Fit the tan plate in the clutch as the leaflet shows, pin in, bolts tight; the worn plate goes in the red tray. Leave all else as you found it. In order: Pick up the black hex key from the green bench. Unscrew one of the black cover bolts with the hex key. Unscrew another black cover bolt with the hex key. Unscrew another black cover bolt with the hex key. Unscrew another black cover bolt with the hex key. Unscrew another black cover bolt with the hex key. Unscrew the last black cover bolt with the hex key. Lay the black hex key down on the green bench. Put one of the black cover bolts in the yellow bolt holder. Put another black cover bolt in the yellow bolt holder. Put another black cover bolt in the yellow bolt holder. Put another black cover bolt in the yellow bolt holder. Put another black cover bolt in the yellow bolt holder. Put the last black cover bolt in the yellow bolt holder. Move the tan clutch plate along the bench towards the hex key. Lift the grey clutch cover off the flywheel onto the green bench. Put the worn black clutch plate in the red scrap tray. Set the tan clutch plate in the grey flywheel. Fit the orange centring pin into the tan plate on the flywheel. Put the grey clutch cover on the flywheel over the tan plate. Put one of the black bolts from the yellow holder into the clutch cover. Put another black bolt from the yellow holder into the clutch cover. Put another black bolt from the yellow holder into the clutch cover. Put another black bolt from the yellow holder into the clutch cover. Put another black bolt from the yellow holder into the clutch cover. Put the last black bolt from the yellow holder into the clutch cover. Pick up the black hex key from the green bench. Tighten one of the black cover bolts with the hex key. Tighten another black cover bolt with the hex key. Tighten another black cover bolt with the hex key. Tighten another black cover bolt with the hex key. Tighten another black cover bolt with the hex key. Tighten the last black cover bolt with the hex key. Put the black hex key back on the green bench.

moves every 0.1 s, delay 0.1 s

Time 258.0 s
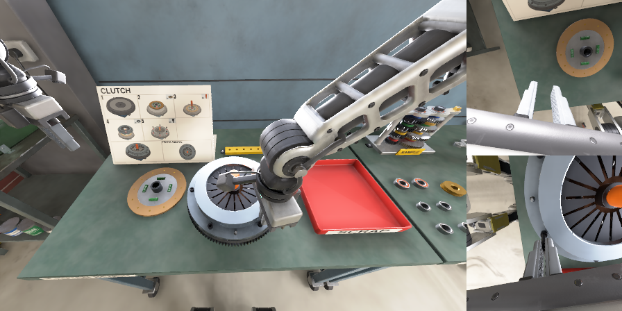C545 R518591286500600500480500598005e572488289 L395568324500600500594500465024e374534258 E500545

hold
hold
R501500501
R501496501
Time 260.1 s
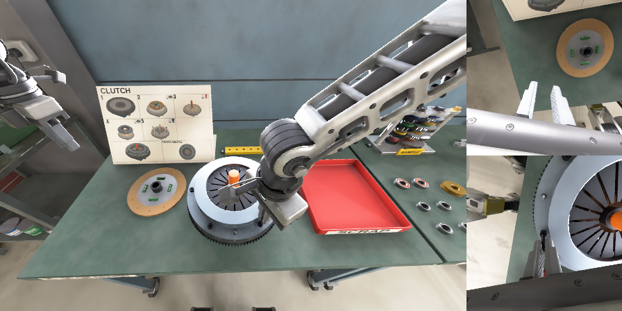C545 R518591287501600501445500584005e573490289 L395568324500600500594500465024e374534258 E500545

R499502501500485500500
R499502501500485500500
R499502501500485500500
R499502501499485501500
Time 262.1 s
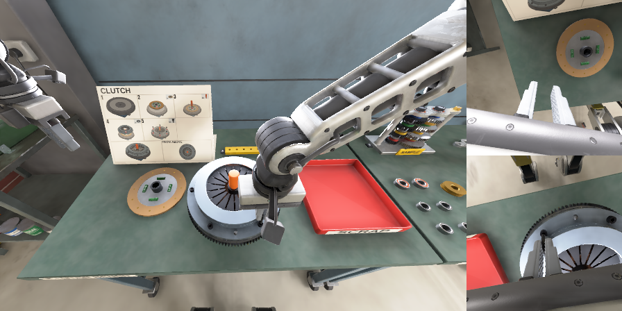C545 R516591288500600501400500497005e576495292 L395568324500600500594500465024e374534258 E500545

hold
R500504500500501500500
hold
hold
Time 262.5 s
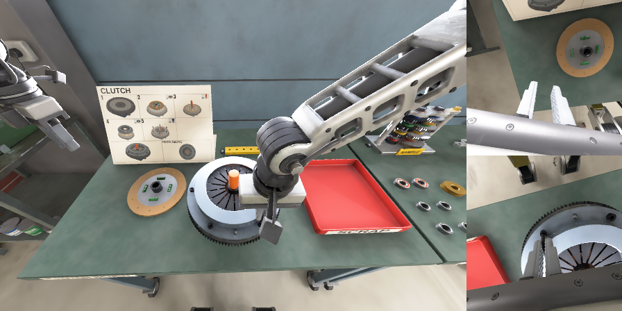C545 R516591288500600501400500500005e576495292 L395568324500600500594500465024e374534258 E500545

R500499500
R500495499500503500500
R500495499499520500500
R502498498499539500500
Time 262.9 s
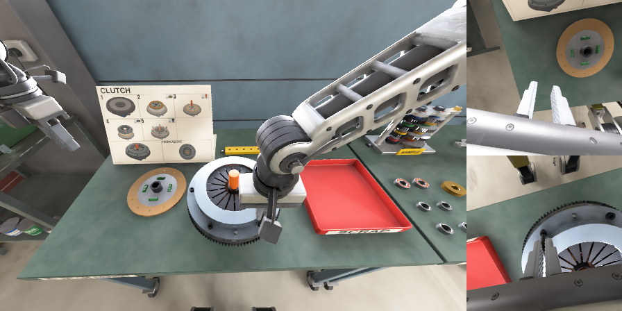C545 R516589288500600501400500505005e576494291 L395568323500600500594500465024e374534258 E500545

R502501498500548500500e496490496
R502501498500549500500
R502501499500549500500e493489495
R501501499500549500500
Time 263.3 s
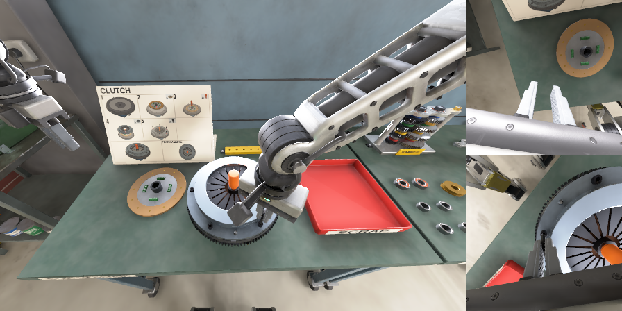C545 R517589287500600500422500562005e575492290 L395568324500600500594500465024e374534258 E500545

R501501498500549500500
R501500498500549500500e490488493
R501500498500549499500
R500501498500546499500
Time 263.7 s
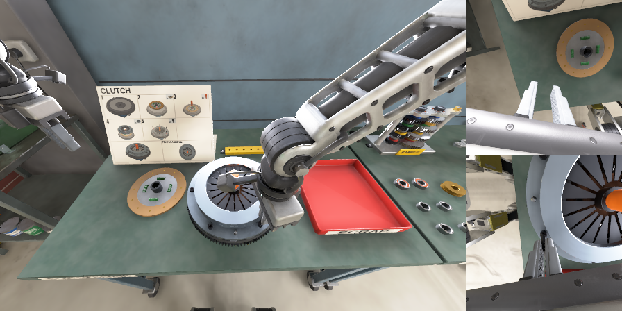C545 R517590286500600500494500600005e570485286 L395568323500600500594500465024e374534258 E500545

R500501498500529500500
hold
R500500500
hold
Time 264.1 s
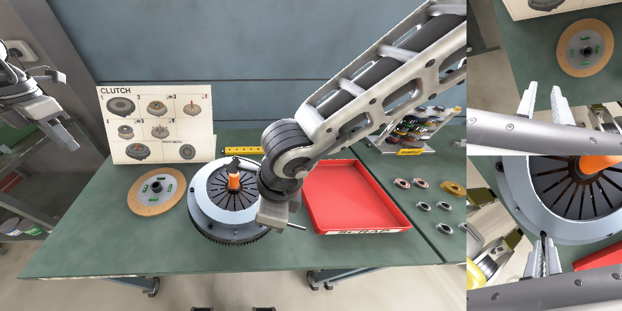C545 R517590286500600500528500596005e568484286 L395568324500600500594500465024e374534258 E500545

hold
R500501500
R500502500501499500500
R500502500501494500500
R500501501500488500500
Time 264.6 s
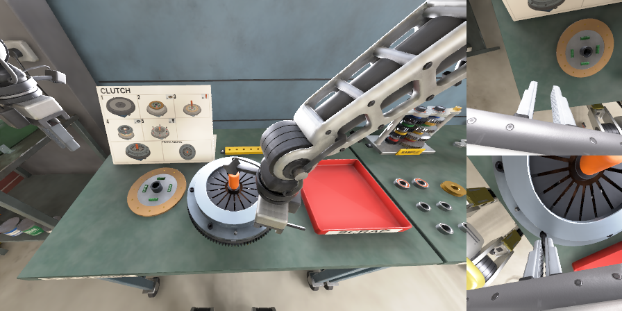C545 R517591286500600501524499597005e568484286 L395568324500600500594500465024e374534258 E500545

R500501501499486500500
R500501501500485500500
R500501501500485500500
R500501501500485500500
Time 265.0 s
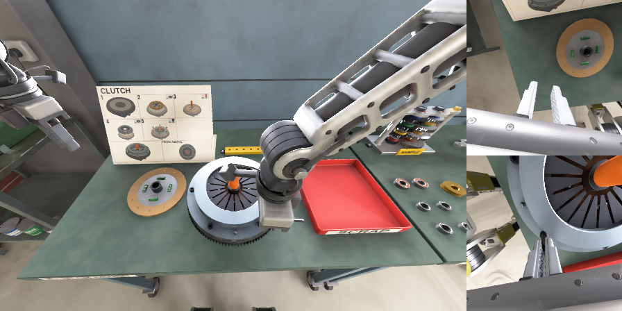C545 R517591286500600500502500600005e570486287 L395568324500600500594500465024e374534258 E500545

R500501501500485500500
R500501501500485500500
R500501501500485500500e500501501
R500500501500486500500
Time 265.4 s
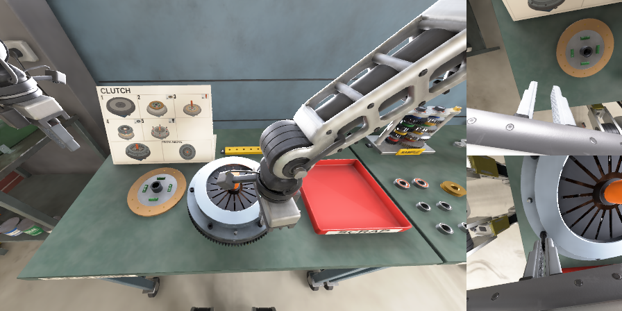C545 R517591286500600500479500598005e571488288 L395568324500600500594500465024e374534258 E500545

R500500501500486500500
R500500501500485500500
R500500500500485500500
R500500500500485500500
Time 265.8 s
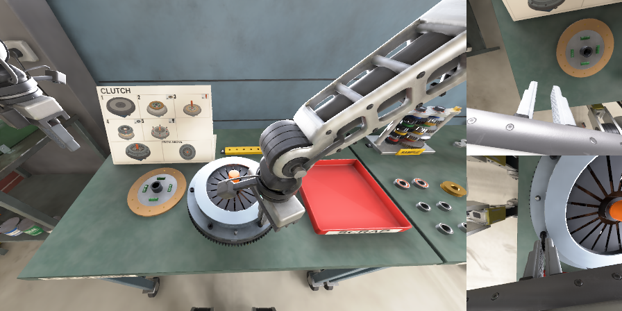C545 R517591287500600500458500591005e572489289 L395568324500600500594500465024e374534258 E500545

R500500500500485500500
R499500500500486500500
R499500500500486500500
R499500501500485500500
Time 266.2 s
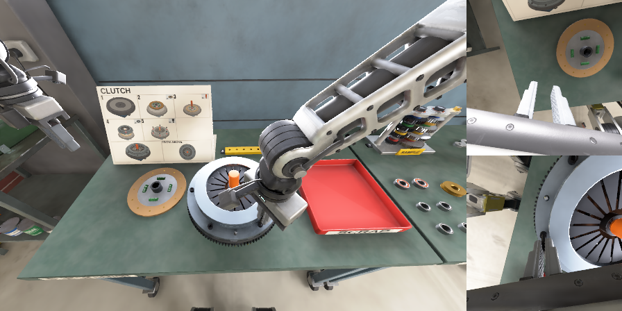C545 R517591287500600500441500581005e573490289 L395568324500600500594500465024e374534258 E500545

R500500501500485500500
R500500500500486500500
R499500500500486500500e500501500
R499500500500485500500
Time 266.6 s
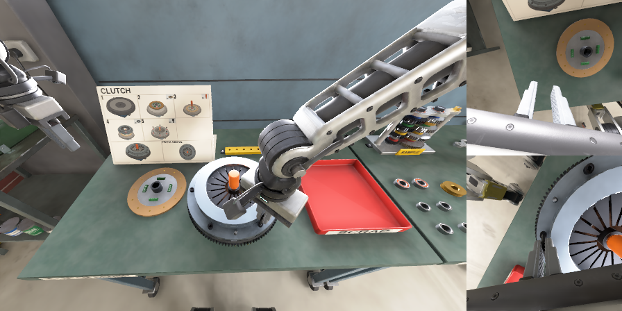C545 R517591287500600501423500564005e574492290 L395568323500600500594500465024e374534258 E500545

R499501500500485500500
R499501500499485500500
R499501500499486500500
R500501500500487501500
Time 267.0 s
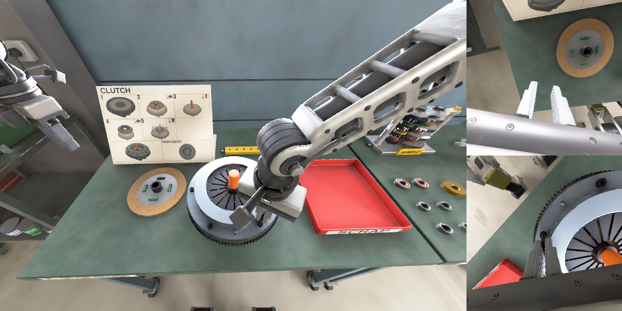C545 R517591287500600500412500547005e574493291 L395568324500600500594500465024e374534258 E500545

R500501500500495501500
R500502500500504500500
R500501500500505499500
R500500500
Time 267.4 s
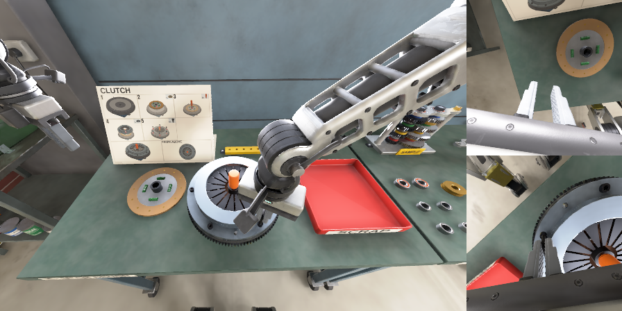C545 R517591287500600500410500544005e575494291 L395568324500600500594500465024e374534258 E500545

R500500500500501500500
R500500500
R500500500500497500500e499497499
R499500500500479500500e500501501
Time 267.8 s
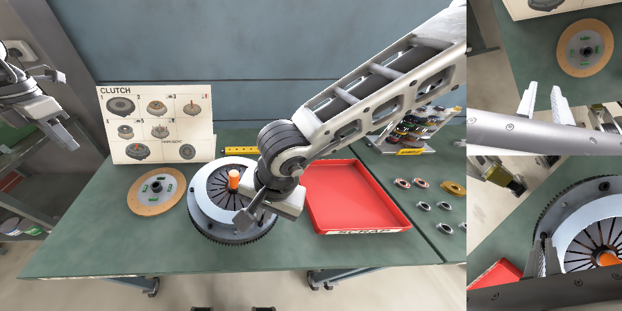C545 R517591287500600500410500544005e575494291 L395568324500600500594500465024e374534258 E500545

R498500500500460500500
R497500500500451500500e503508504
R497500500500450501500
R497500499500450501500e503507503
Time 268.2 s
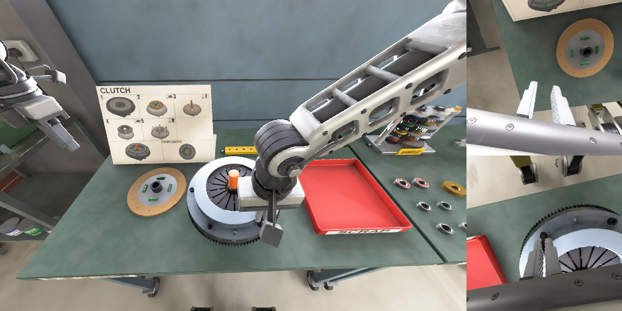C545 R516591287500600500403500477005e576497293 L395568324500600500594500465024e374534258 E500545

R498500499500450500500
R498500498500450500500
R498500498499454500500e502507503
R499496499499473500500
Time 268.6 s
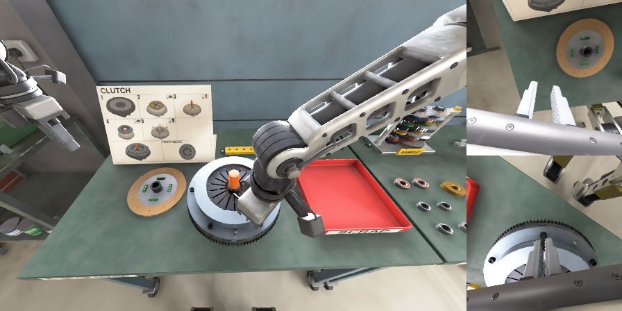C545 R515591287500600500437500423005e576499294 L395568324500600500594500465024e374534258 E500545

R500492500500497500500
R501494501501525501500
R502498501500547500500e498490495
R502500502500557500500
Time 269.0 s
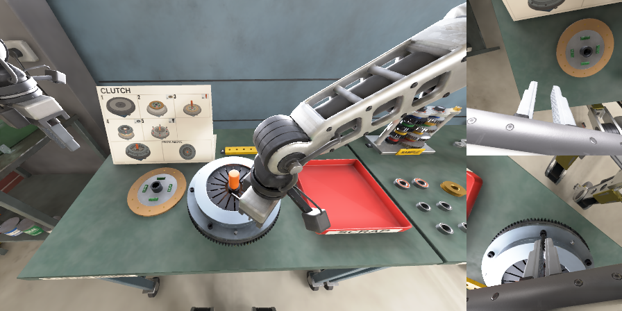C545 R515589287500600500421500438005e577497292 L395568324500600500594500465024e374534258 E500545

R501500502500558500500
R503501500500558500500e495489495
R503500500500559500500
R503500500500559500500
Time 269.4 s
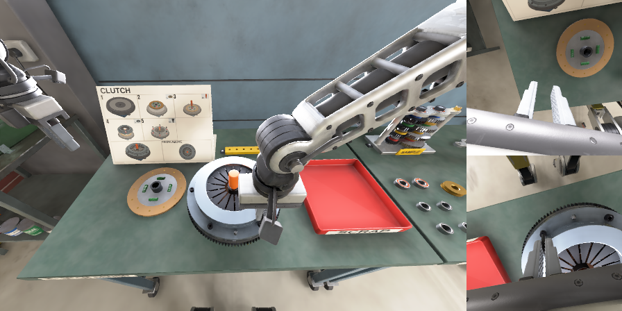C545 R516590287500600500401500511005e575494291 L395568323500600500594500465024e374534258 E500545

R503500499500558500500e492487493
R502500498500558500500
R501500498500558499500
R501501498500559499500e487486493
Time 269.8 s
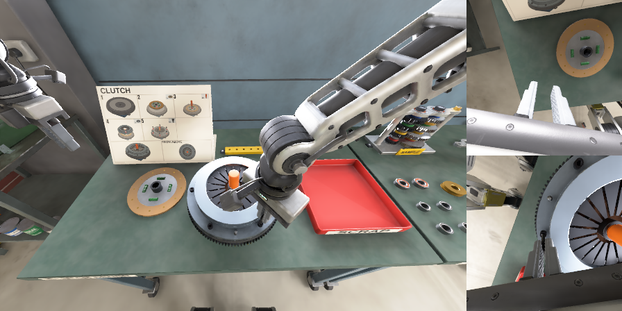C545 R517590287500600500455500589005e572487288 L395568324500600500594500465024e374534258 E500545

R501501498501559500500
R501500497501558500500
R500500497500558500500e483484489
R499500498500559500500
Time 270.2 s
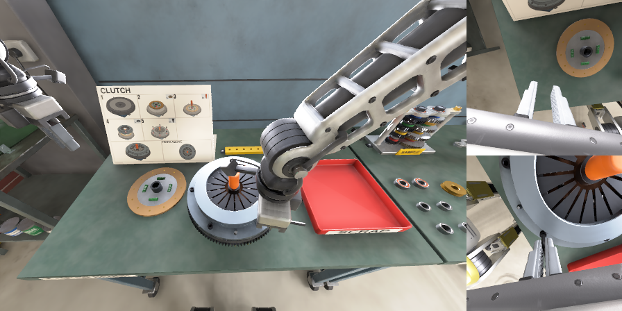C545 R517590285500600500540500592005e564480283 L395568324500600500594500465024e374534258 E500545

R498500498500559500500
R498500498500558500500
R498500498500558499500
R498500499500558499500
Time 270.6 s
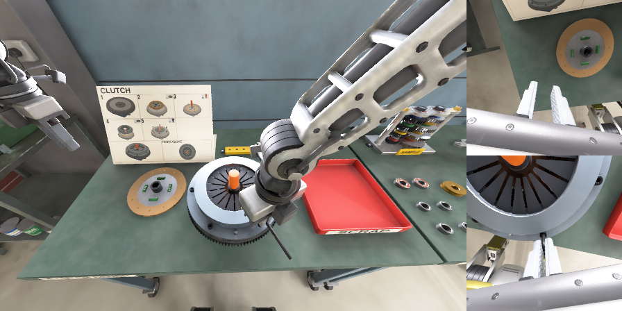C545 R516590285501600500596500527005e555474278 L395568324500600500594500465024e374534258 E500545

R497500500500558500500
R497501501500558500500
R498501501500558500500
R498500502501558500500
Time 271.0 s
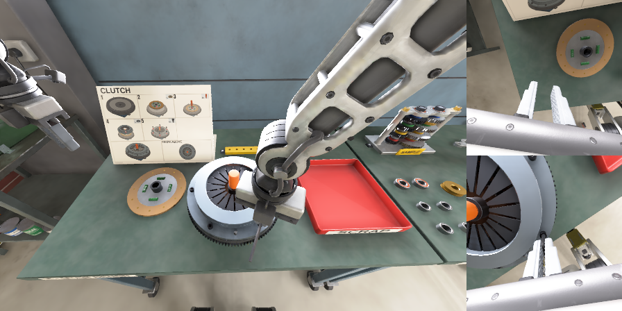C545 R515590285500600499588499452005e547471273 L395568324500600500594500465024e374534258 E500545

R498500502500554500500
R499500501500533500500
R500500501500512500500
hold
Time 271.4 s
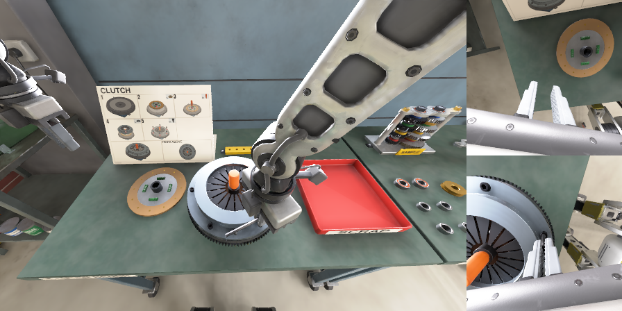C545 R515590285500600500541500409005e539469268 L395568324500600500594500465024e374534258 E500545

hold
hold
R500501499500497500500
R500503499500495500500
R500503499500494500500
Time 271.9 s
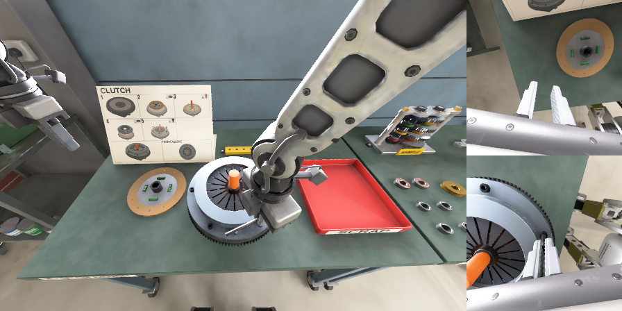C545 R515590285500600500544500410005e538469268 L395568324500600500594500465024e374534258 E500545

R500500500500500500500
hold
hold
hold
